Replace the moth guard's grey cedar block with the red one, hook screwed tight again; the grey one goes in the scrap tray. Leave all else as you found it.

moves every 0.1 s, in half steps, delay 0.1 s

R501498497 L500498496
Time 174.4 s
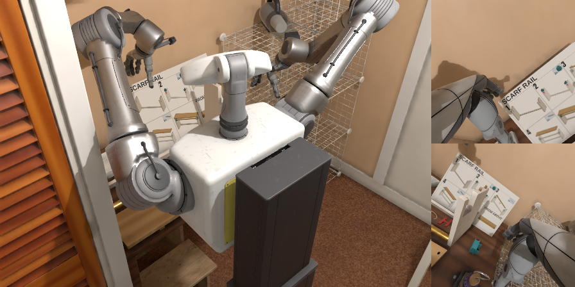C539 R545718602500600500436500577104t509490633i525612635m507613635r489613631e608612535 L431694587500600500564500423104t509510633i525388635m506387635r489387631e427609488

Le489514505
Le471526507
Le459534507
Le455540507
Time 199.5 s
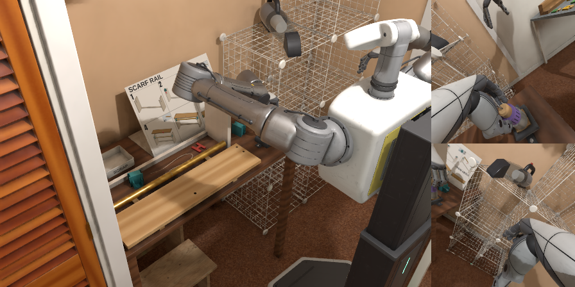C539 R658717627500600500436500577104t509490633i525612635m507613635r489613631e718612558 L549748596499600500423500437037t514476634i525423635m506423635r489422631e481659517

L502498496499566498500e500588507
L500498496497572499500
L501496497497586499500
L506496498497602499500
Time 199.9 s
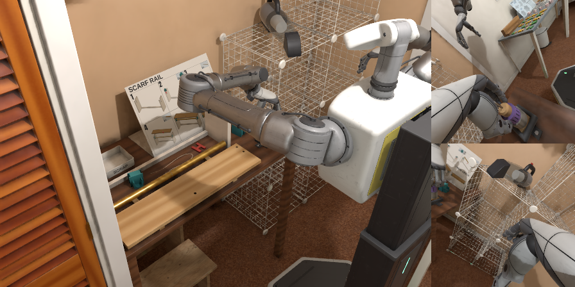C539 R657717627500600500436500577104t509490633i525612635m507613635r489613631e718612558 L548748596499600501402499481037t514476634i525423635m506423635r489422631e482669520

L506498498497610499500e582540573
L503498498498612501500
L502498496498612501500e601500576
L502498496498604501500e598488568
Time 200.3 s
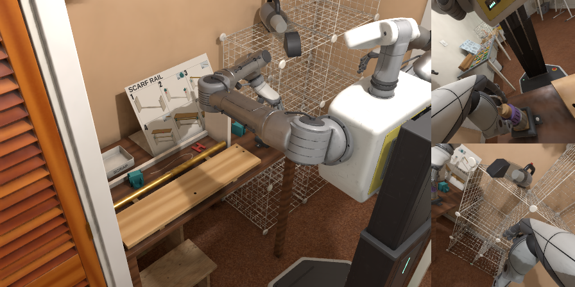C539 R658717627500600500436500577104t509490633i525612635m507613635r489613631e718612558 L549748596500600501417500556037t514476634i525423635m506423635r489422631e496678533

L502494496498566501500
L502496496498526504500
L500498496499506503500
hold
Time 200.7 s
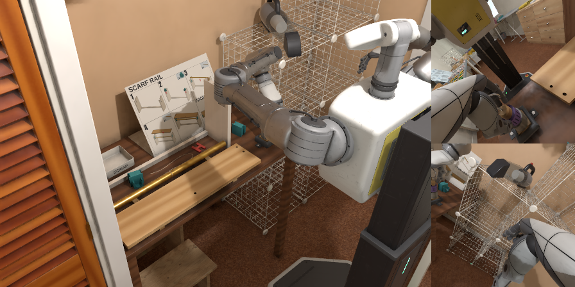C539 R658717627500600500436500577104t509490633i525612635m507613635r489613631e718612558 L549747596500600500445500584037t514476634i525423635m506423635r489422631e508676541

hold
hold
Le506520501
Le502540496
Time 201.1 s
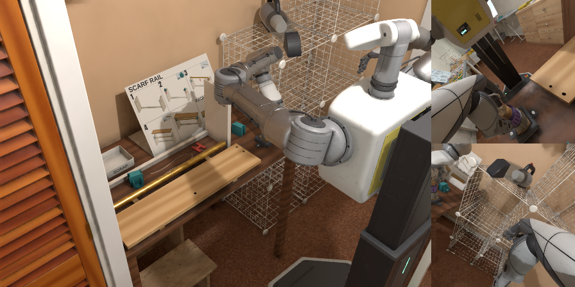C539 R658717627500600500436500577104t509490633i525612635m507613635r489613631e718612558 L549747596500600500446500584037t514476634i525423635m506423635r489422631e509676541

Le504554495
hold
hold
hold
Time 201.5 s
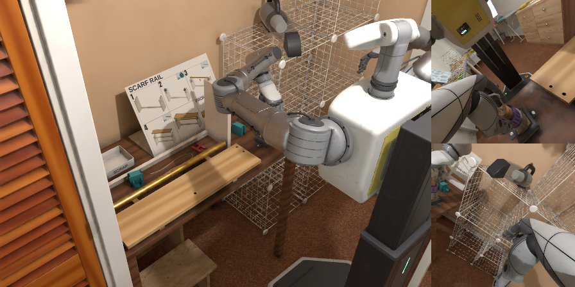C539 R658717627500600500436500577104t509490633i525612635m507613635r489613631e718612558 L549747596500600500446500584037t514476634i525423635m506423635r489422631e508684540

hold
Lt501496500i500504500m500504500r500504500
Lt501495500i500505500m500505500r500505500
Li500505500m500505500r500505500
Lt501496500i500505500m500505500r500505500
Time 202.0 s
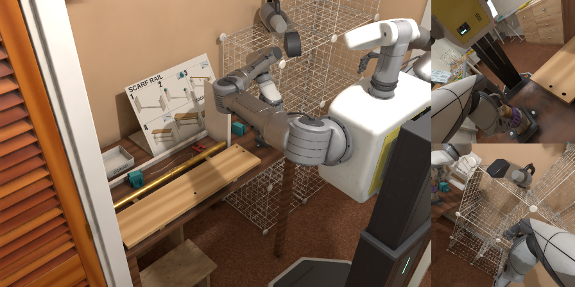C539 R658717627500600500436500577104t509490633i525612635m507613635r489613631e718612558 L549747596500600500446500584029t515472634i525427635m506427636r489426631e508684540

Li500505500m500505500r500505500
Lt501497500
Lm500501499r500503500
Lt501488497i499506498m500503498r500504500
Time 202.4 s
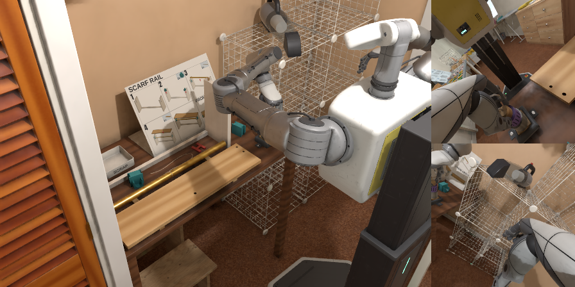C539 R658717627500600500436500577104t509490633i525612635m507613635r489613631e718612558 L549747596500600500446500584023t515470634i525431636m506431636r489432631e508684540

L499500498t502480494i499511497m500505498
Lt501483494i499510496
L500498496500476500500t501487496i499509497m500506498r500502500
L500498496500432500500t500491498i498507498m500505499e449502468
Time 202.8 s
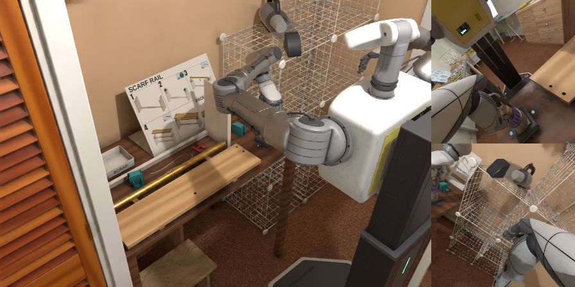C539 R658717627500600500436500577104t509490633i525612635m507613635r489613631e718612558 L549747596500600500444500583019t516467633i526432635m506431635r489435631e508684540

L497498495500400500500t500490498
L497498495502388499500t500488497i498508498
L498498497502388499500t501487496m500505498e413506423
L498498497502388499500t500488497
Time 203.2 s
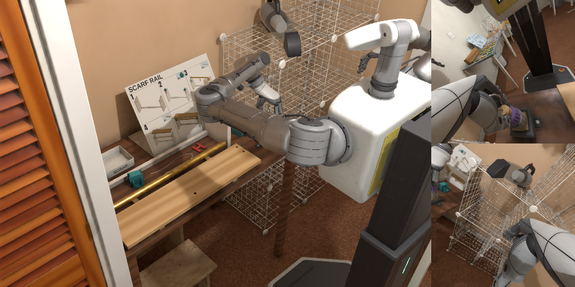C539 R658717627500600500436500577104t509490633i525612635m507613635r489613631e718612558 L549747596498600500404499527020t516467634i525432635m506431635r489437631e494686530

L498500497503392498500t500489497i499508498
L498500494503398498500t500490497i499507498m500504499
L498500494503404498500t500491497e460482452
L501500494503408498500t500491498
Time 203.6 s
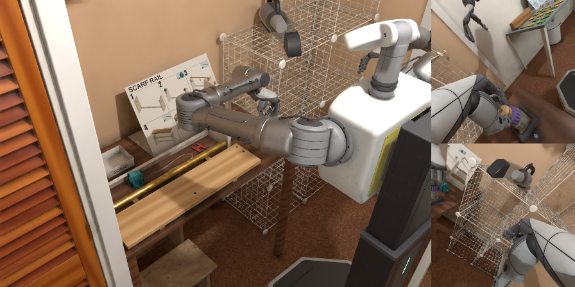C539 R658717627500600500436500577104t509490633i525612635m507613635r489613631e718612558 L549747596498600499412498453020t516467634i525432635m506431635r489437631e480683515

L503500493503412498500t500491498
L503502493502406499500t500490497
L502500496503396501500t500490497
L502500496503388501500t500490497
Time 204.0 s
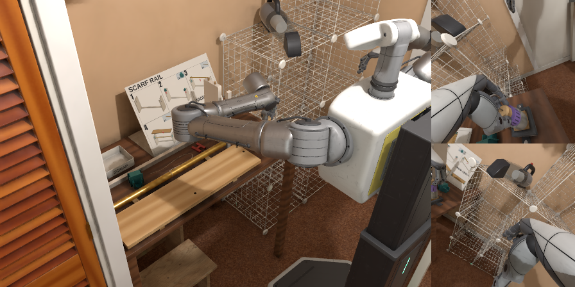C539 R658717627500600500436500577104t509490633i525612635m507613635r489613631e718612558 L549747595500600499452499412020t516468634i525432635m506432635r489437631e477689509

L501500497503386501500t500490498e554570537
L502500499501386502500t500490497
L503500498502388503500t500489497
L502498496500416504500t500490497
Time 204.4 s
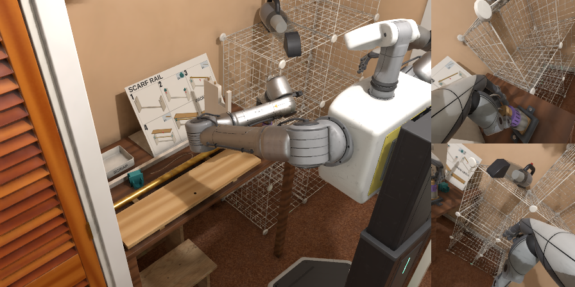C539 R658717627500600500436500577104t509490633i525612635m507613635r489613631e718612558 L549747595501600500540499408020t516468634i525432635m506432635r489437631e487705515

L502498496500460504500t500490498
L501498497499490503500t499490497
L500498496t499492498i499506499
Lt499494499i500504499m500503499
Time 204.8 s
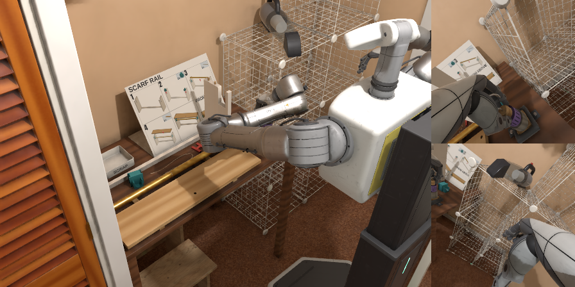C539 R658717627500600500436500577104t509490633i525612635m507613635r489613631e718612558 L549747595500600500564500423020t516468634i525432635m506432635r489437631e496710521

Lt499494499
Lt499494498
Lt499494498i499504499m501502499
Lt499497499i499502499m500501499
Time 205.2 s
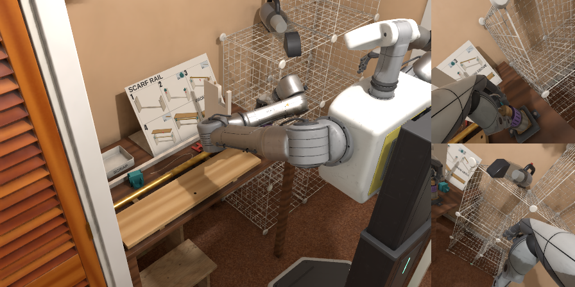C539 R658717627500600500436500577104t509490633i525612635m507613635r489613631e718612558 L550747595500600500563500423020t516468634i525432635m506432635r489437631e496710521

L498498497500502500500t500499500i500501500m500501500
L499498498500504500500t500501500i500499500m499500500r500499500
L501498497500508500500m500499500e492490498
L501500497500528500500t500501500i500499500r500498500e474482486
L498498497500568500500t500501500i500499500m500498500r500498500
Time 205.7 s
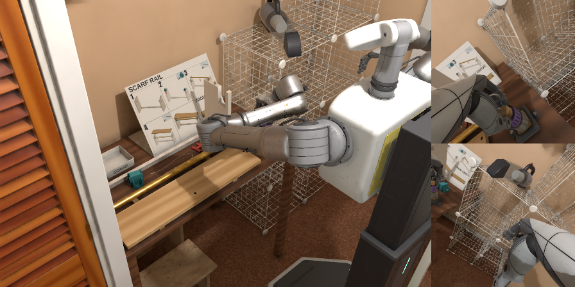C539 R658717627500600500436500577104t509490633i525612635m507613635r489613631e718612558 L550747595500600500561500421023t515470634i525430636m506431635r489436631e495709521

L495498496500598500500t499504500i500495500m500495500r500495500
L497498495501612497500t499506500i500493500m500492500r500490500e427444445
L498498497501614497500m500494500r500490500
L498496497501614497500r500492500
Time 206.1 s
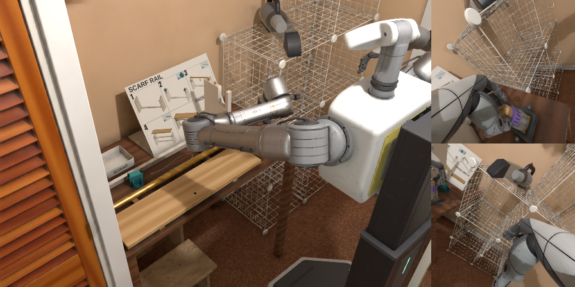C539 R658717627500600500436500577104t509490633i525612635m507613635r489613631e718612558 L549748595498600499504499400032t515473634i525426636m506425635r489430631e483701512

L497496499500608496500i499499500m501500500
L497494499500600496500
L496494500501592497500
L496494500501588497500e522466538
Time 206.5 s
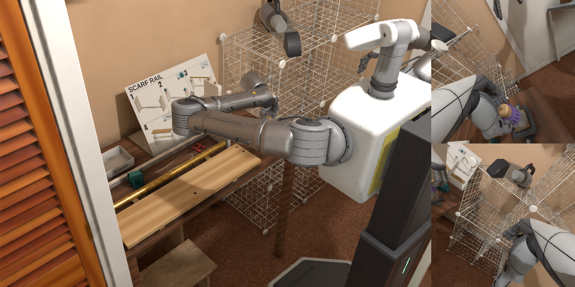C539 R658717627500600500436500577104t509490633i525612635m507613635r489613631e718612558 L549748595498600499432498427037t514476634i525423636m507423635r489422631e477682511

L498494501499588498500e535530540
L502494499498594497500
L502496496498604497500
L503500498497612499500
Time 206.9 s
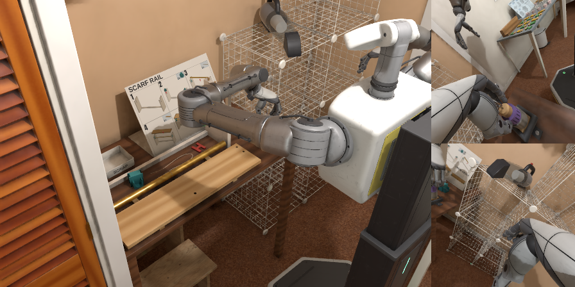C539 R658717627500600500436500577104t509490633i525612635m507613635r489613631e718612558 L548747596499600501401499483037t514476634i524423636m507423635r489422631e483682519

L504498500498614501500e595500586
L503496498498594501500
L502496496498550501500
hold
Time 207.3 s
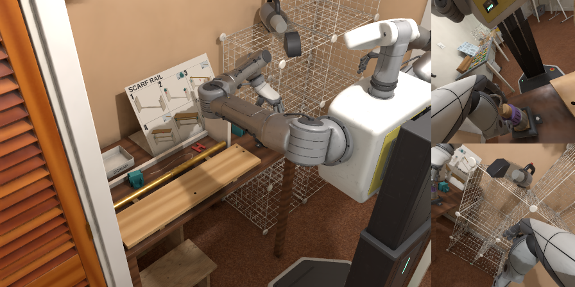C539 R658718628500600500436500577104t509490633i525612635m507613635r489613631e718612558 L549747596500600501417500556037t514476634i524423636m507423635r489422631e498684533

L498498497498502501500
hold
hold
L501498497t500497500i500504500m500503500r500503500
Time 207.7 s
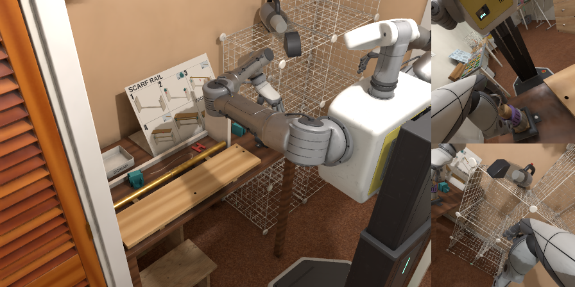C539 R658717627500600500436500577104t509490633i525612635m507613635r489613631e718612558 L549747596500600500421500562037t514476634i524423636m507423635r489422631e501684535

Lt501494501i500505500m500505500r500505500
Lt501496500i500506500m500505500r500505500
Lt501496500i500506500m500505500r500505500
Lt501495500m500505500r500505500
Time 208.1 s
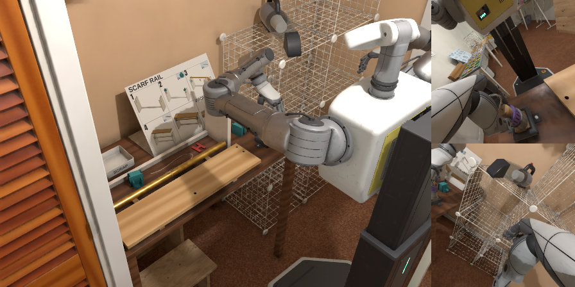C539 R658717627500600500436500577104t509490633i525612635m507613635r489613631e718612558 L549747596500600500421500561028t515472634i524428636m507427635r489427631e501684535

Lt501496500
Lt500498499i500503499m500501499r500503500
Lt501491497i500507498m499503498r500505500
L501498497500480500500t501484495i499510497m499505498
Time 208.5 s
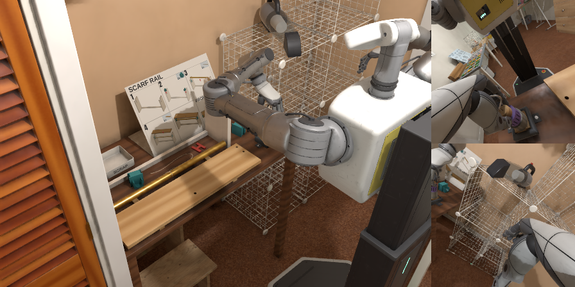C539 R658717627500600500436500577104t509490633i525612635m507613635r489613631e718612558 L549747596500600500421500561023t515469634i525431636m507431636r489432631e501684535

L501498497501440502500t501484495i499510497
L498498497503406501500t501485496e425500439
L496498493502392499500t501485496i498511497m500505499r500501500
L497498495502392499500t501485496
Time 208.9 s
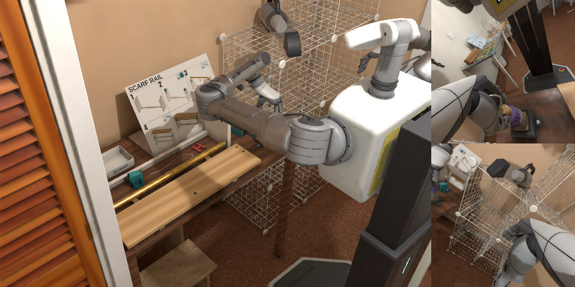C539 R658717627500600500436500577104t509490633i525612635m507613635r489613631e718612558 L549747596498600500404499528020t516468633i525432635m506431635r489436631e492684528

L498498497502396499500t501486496e440478436
L500500496503402498500t500488497i499509498m500504499
L501500494503404498500t500489498i499508498m500503499e464508452
L502500492503406498500t500491498
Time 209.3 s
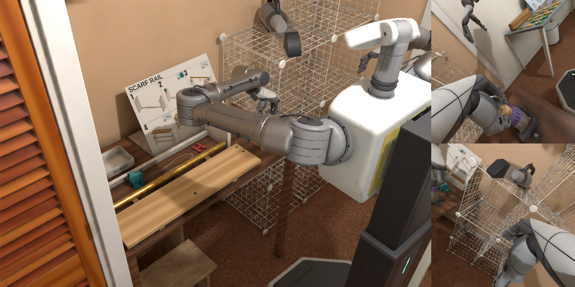C539 R658717627500600500436500577104t509490633i525612635m507613635r489613631e718612558 L549747596498600499411498455020t516468634i525432636m506432635r489437631e479679515

L503500493503402498500t500492498i499507498
L502500496504396500500t500494498i499506498m501502499
L503500498503392501500t499495498i499505498m501501499
L503500498503390501500t499495499i499504499
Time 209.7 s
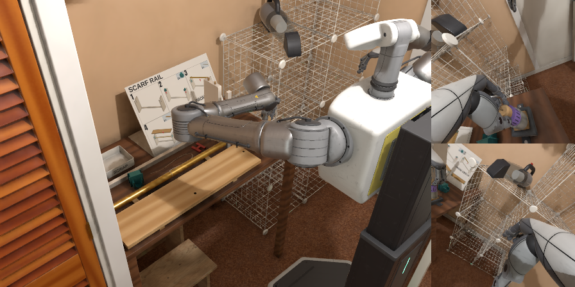C539 R658717627500600500436500577104t509490633i525612635m507613635r489613631e718612558 L549747595500600499462499408021t515469634i525432636m506432635r489437631e477692509

L503500498503390501500t500492498i499505499
L502498499501396502500t500487497i499507498m500503499
L501498497502430503500t500487496i499508497
Lt500487496i499509497m500504499r500501500
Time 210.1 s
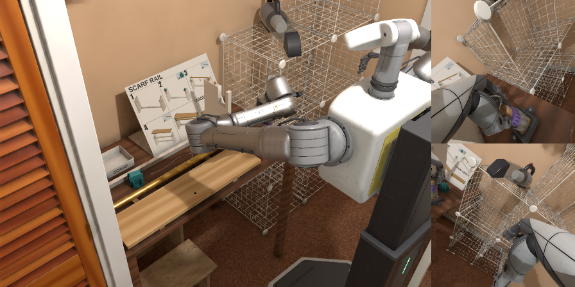C539 R658717627500600500436500577104t509490633i525612635m507613635r489613631e718612558 L549747596501600500538499407021t515469634i525432636m507431635r489437631e489707516

L500498496499494503500t500490498i499507498
Lt500491498m500503499
Lt500491498
Lt500493499i499505499m500502500
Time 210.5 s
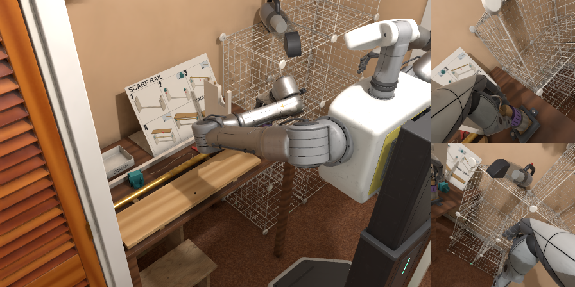C539 R658717627500600500436500577104t509490633i525612635m507613635r489613631e718612558 L549747595500600500550500413021t515469634i525432635m507432635r489438631e492709518

L501498497500502500500t500497500i500502500m500501500
L501498497500504500500t500500499i500499500m500500499
L501498497500506500500t500501500m500499500r500499500
L499498498500512500500m500499500r500498500e488488496
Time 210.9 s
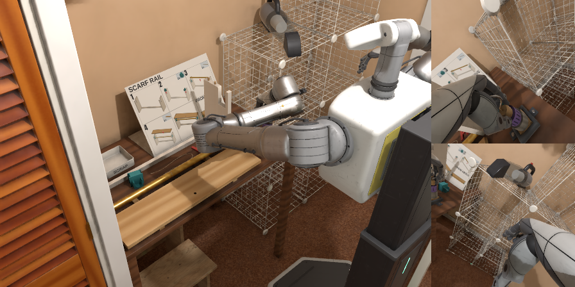C539 R658717627500600500436500577104t509490633i525612635m507613635r489613631e718612558 L549747595500600500548500412022t515469634i526431636m507431635r489438631e492708518

L498498497500544500500t500501500i500499500m500499500r500498500
L500500496500582500500t500502500i500497500m500497500r500497500
L498498497502602499500t499506500i500492500m500493500r500492500e437450450
L498496497501606497500t499505500i499491499r500490500
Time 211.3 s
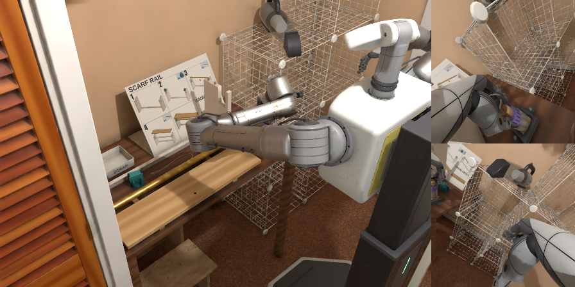C539 R658717627500600500436500577104t509490633i525612635m507613635r489613631e718612558 L550747595499600499519499402026t515471634i526429636m507429635r489435631e486704514

L498496497501606497500i499495500r500490500
L499498498500606496500i500499500r500493500
L497496499500600496500i500501500m499499500
L496494500501594497500i500501500
